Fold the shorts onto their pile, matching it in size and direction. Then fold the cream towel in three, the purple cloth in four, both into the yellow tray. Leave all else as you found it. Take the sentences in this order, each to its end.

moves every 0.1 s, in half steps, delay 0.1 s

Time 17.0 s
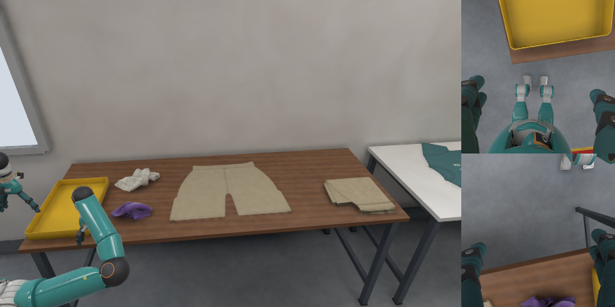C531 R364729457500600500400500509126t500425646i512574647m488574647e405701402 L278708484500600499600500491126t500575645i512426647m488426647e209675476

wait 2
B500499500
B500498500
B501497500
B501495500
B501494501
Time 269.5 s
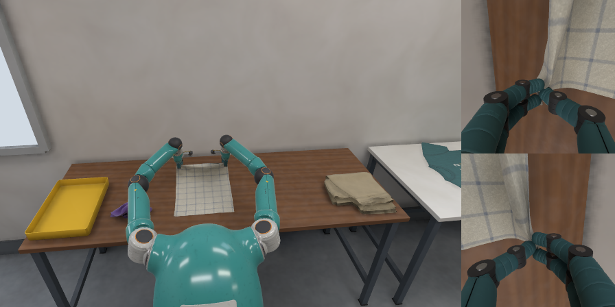C531 R488739621494586551491449586000t500488644i512500646m488500646e537705535 L423739614495586551509551415000t500510645i512500646m488497647e392705520

R504500466486500498500 L501502469484500499500
R504500466486500498500 L503502467484500499500
R506504467486502498500 L503504467484500499500
R506508467483502498500 L501508466484500499500
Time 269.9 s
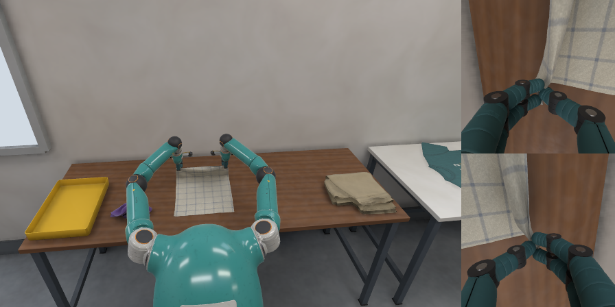C531 R488739614496591542491458590000t500488644i512500646m488500646e539704534 L424739607495591542509542410000t500510645i512500646m488497647e391704519

R506512467483500498500 L503510467484500499500
R504514466483500498500 L503514467483500498500
R506516467483500498500 L503518467483500498500
R504518469484500499500 L503520467484500496500
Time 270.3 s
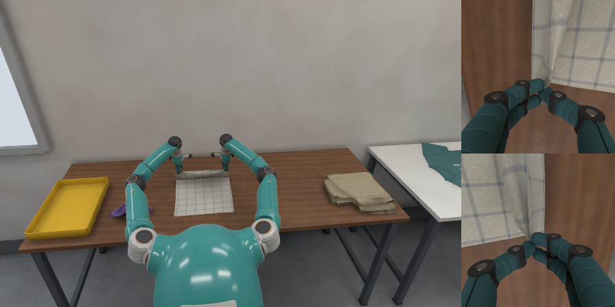C531 R489740606497595532491468594000t500489644i512500646m488500646e540704534 L424741600496595532510532406000t500510645i512500646m488497647e390704519

R503520470486500498500 L501520469486500498500
R504520471484500496500 L502520472484500499500
R503520473483500498500 L503520473483500498500
R505522474483500498500 L503522473483500498500
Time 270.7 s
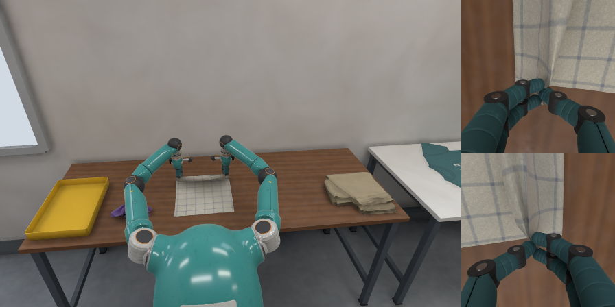C531 R490744599498598521490479597000t500489644i512500646m488500646e541706534 L425745593498598521510521403000t500510645i512500646m488497647e388706519

R503524473483500498500 L502524474483500498500
R503526473482500499500 L500526473482500499500
R503528476482500499500 L502528477482500499500
R503528481483500498500 L502530480483500498500
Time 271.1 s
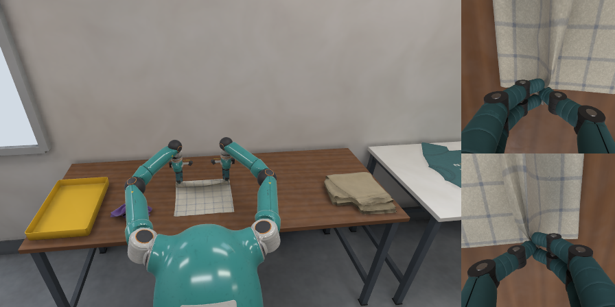C531 R490749593499600508490492599000t500489644i512500646m488500646e541708535 L425750586499600508510508401000t500510645i512500646m488497647e389708519

R502530489483500498500 L501532487483500498500
R501532496484500496500 L498532496484500499500
R500534503486500498500 L500532503487500499500
R500536506489500498500 L499534507489500498500
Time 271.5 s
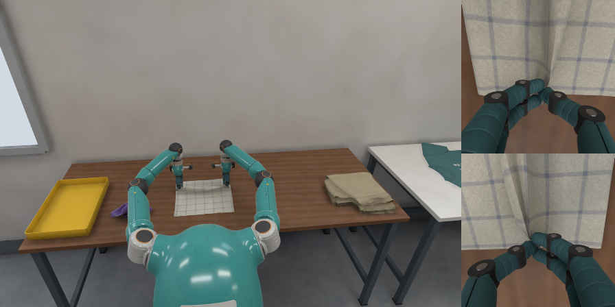C531 R491756590501600495490505599000t500489644i512500646m488500646e537711535 L426756583500600496511496401000t500510645i512500646m488498647e392711520

R500526506493500499500 L497524506493500499500
R500510503 L497510503497500500500
hold
L500502500
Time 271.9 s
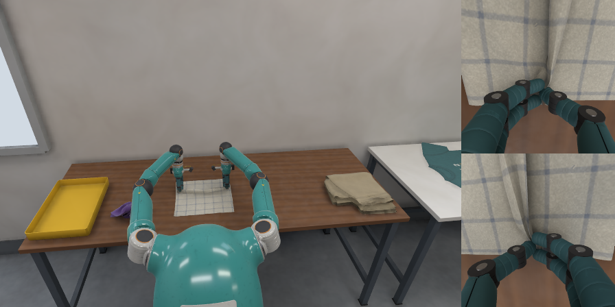C531 R491761591501599489490511599000t500489644i512500646m488500646e532713536 L426761584501599490511490401000t500510645i512500646m488498647e396713522

Ri500481489
Rt500518491i500487492m500487492 Lt500480489i500513492m500514492
R501502499t500502497i500506498m500506498 L499498499t500498496i500494498m500496498
R500500497503500500500t500486501i500518500m500522500 Lt500515500i500478500m500479500
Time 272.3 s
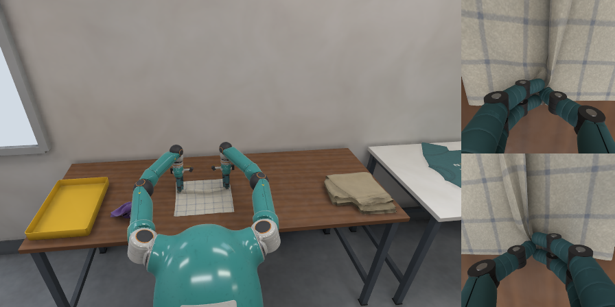C531 R491761591501599490490511599000t500489644i512500646m488500646e532713536 L426761584501599490511490401000t500510645i512500646m488497647e396713522

R500498497t500481502i500524501m500527501e515494498 L500496497501500501500t500519501m500476501
R500496497t500482503i500523502m500523502 L503494497t500518502i500477501m500479501
R498496496501498501500t500492501i500513501m500512501 L503494497503502500500t500509500i500487500m500489500
Rt500498500m500504500 L501496499t500503500i500493500m500496500
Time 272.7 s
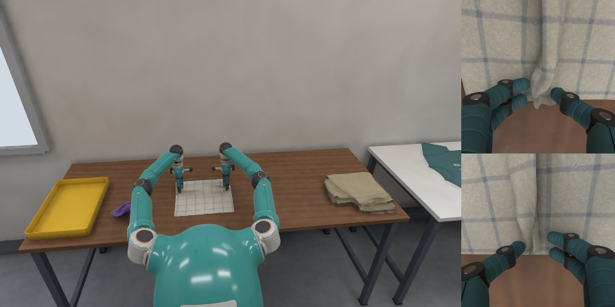C531 R491760590501600491490509599034t500473645i512523647m488524647e534713536 L426760584500600490511491401032t500526645i512478646m488476647e395713522

L500498500500500500500i500498500
hold
R500498500
hold
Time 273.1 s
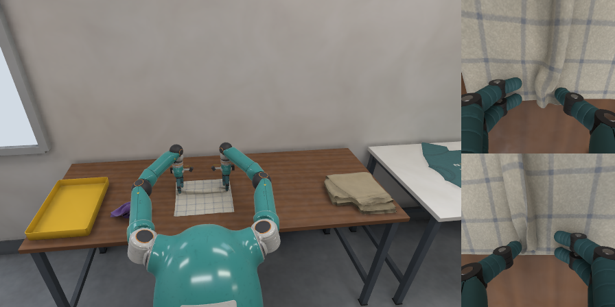C531 R491760590501600491490509599040t500471645i512528647m488528647e535713536 L426760583500600491510491401041t500529645i512472646m488472647e395712521

hold
hold
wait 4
R501488496506500500500 L501488496506500500500
R500474492511500500500 L501476490510500501500
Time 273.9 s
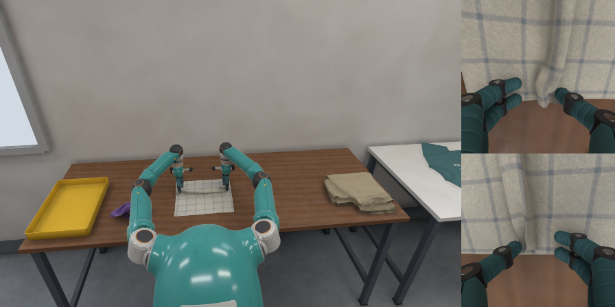C531 R491760590501600492490509599040t500471645i512528647m488528647e535712536 L426760583500600492510492401041t500529645i512472646m488472647e395712521

R501468487513500501500 L501470484513500501500
R501472484511500502500 L502472483511500500500
R502476483507500501500 L502476483508500500500
R502478483506500500500 L503480481504500501500
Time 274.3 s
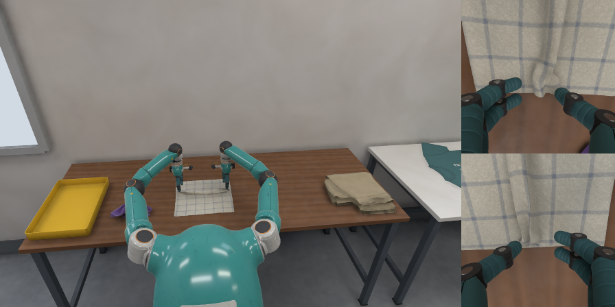C531 R491754587500600501489499599040t500471645i512528647m488528647e542710535 L426754580500600501510500401041t500529645i512472646m488472647e387710519

R502480477 L505480477504500501500
R503482473504500501500 L503480473
R504484471504500501500 L503484470503500500500
R503486473503500500500 L502488472503500500500
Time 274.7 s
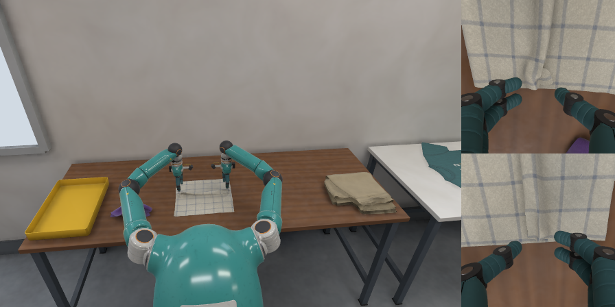C531 R491749582500600505489495599040t500471645i512528647m488528647e547709534 L427749575500600504510504401041t500529645i512472646m488472647e382709517

R501492482 L502494483503500500500
L500498494
hold
hold
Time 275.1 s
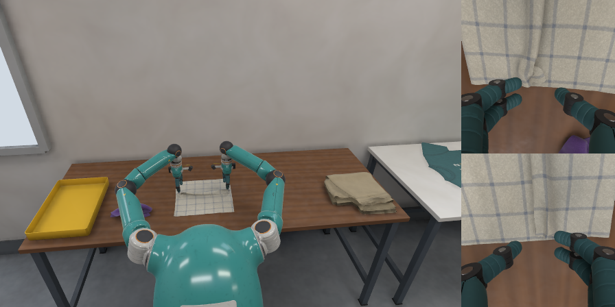C531 R492748579500600505490495599040t500471645i512528647m488528647e550708533 L427748572500600506510506401041t500529645i512472646m488472647e379708515

B501500500
B509500500
B524500500
B540501500
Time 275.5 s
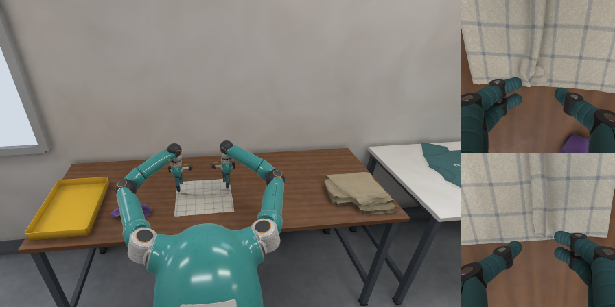C531 R491747581500600506489494599040t500471645i512528647m488528647e550708534 L427747574500600506510506401041t500529645i512472646m488472647e379708516

B550501500
B552501500
B547500500
B537500500
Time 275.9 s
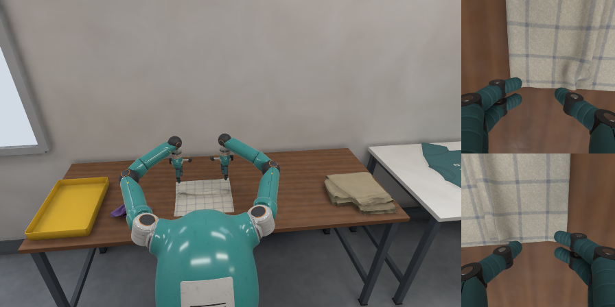C531 R489748603500600505490495599040t500471645i512528647m488528647e548708554 L424748596500600505510505401041t500529645i512472646m488472647e377708536

B521500500
hold
hold
hold
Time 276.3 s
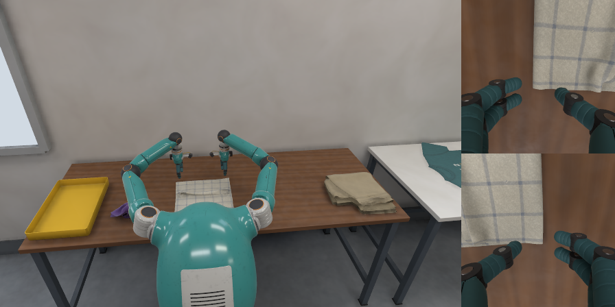C531 R488748611500600505489495599040t500471645i512528647m488528647e547708565 L423748604500600505510505401041t500529645i512472646m488472647e376708547

hold
hold
hold
hold
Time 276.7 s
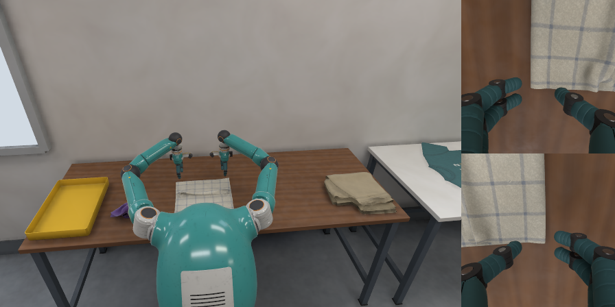C531 R488748610500600505489495599040t500471645i512528647m488528647e547708564 L424748603500600505510505401041t500529645i512472646m488472647e376708546

R504500471t500502500i500498500m500498500 L503500470t500499500m500501500
R507502442t500509498i500493498m500493498 L506502443t500493499i500505500m500506499
R510500430t500503499i500497499m500497499 L506500432t500497500i500503500m500503500
R509500435t500509497i500492498m500492498e539488487 L506502435t500493499i500505499m500506499e466480475
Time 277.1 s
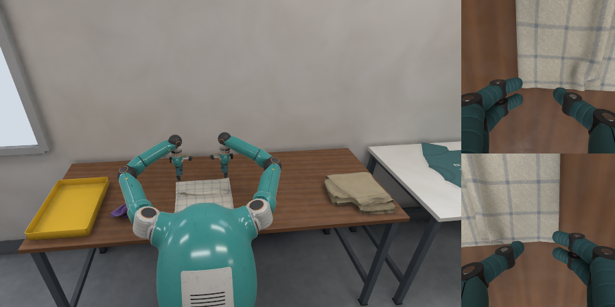C531 R489748602500600506489494599032t500476645i512524646m488524646e551709563 L424748595499600506510506401035t500526645i512474646m488475646e372709544

R507502436t500498501i500501501m500501501e536478484 L507504436t500501500i500500501m500500501e468478476
R507504436e532484486 L506502437m500499500e474492481
R509506437497500500500 L506506440497500500500t500503501i500499501e478500483
R509506440t500498501 L506506440m500499500
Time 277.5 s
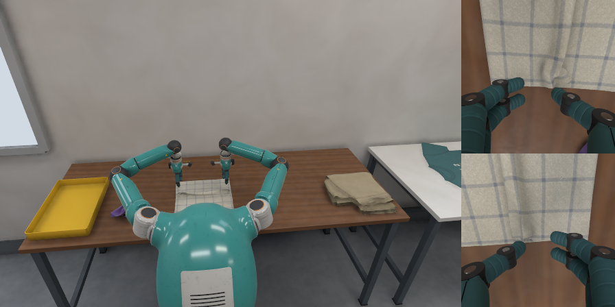C531 R491749588500600506490494599031t500475645i512524646m488524646e559706560 L425749581499600506510506401033t500525645i512475647m488476647e365706539

R507506442i500501500 L507506442
R506506443 L506506443499500499500
R506506443 L506508443
R506508443 L506508443497500500500
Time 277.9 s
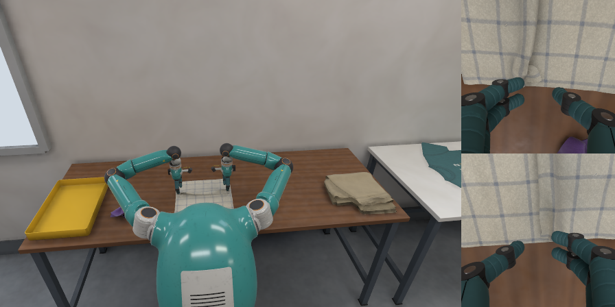C531 R492750575500600505490495599034t500474646i512525646m488525647e564706557 L427750568499600505510505401035t500527646i512475647m488475647e360706536

R506510446499500501500 L506510446
R506510446 L505510447
R506510449497500500500 L505510447
R506510449 L506512449499500499500e491492489
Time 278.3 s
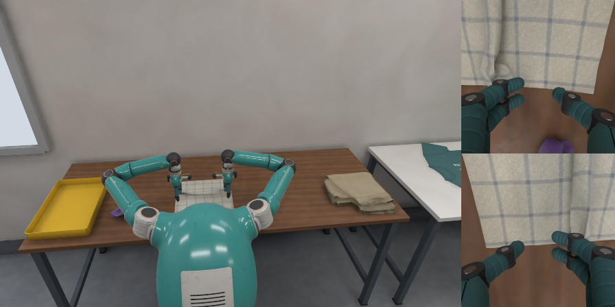C531 R494752563500600505490495599034t500474646i512525646m488525647e568706555 L428752556499600505510505401035t500527646i512475647m488475647e358706534

R506514449 L508514450e495496493
R505518450497500500500e507498495 L506518449497500500500e496502496
R504526452 L505530453496500499500
R504532457497500500500 L505536459496500499500
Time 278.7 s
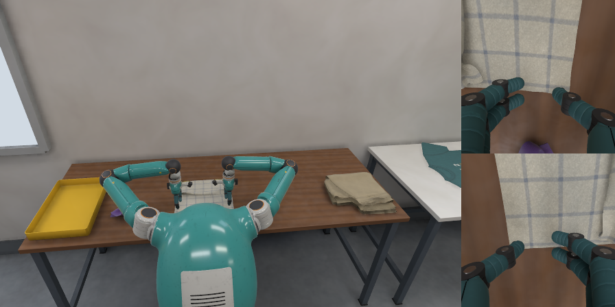C531 R495756552500600503490497599034t500474646i512525646m488525647e569706554 L429756545499600503510504401035t500527646i512475647m488475647e356706532

R502524474 L502526474
R501508493
L500500500
R500500500
hold
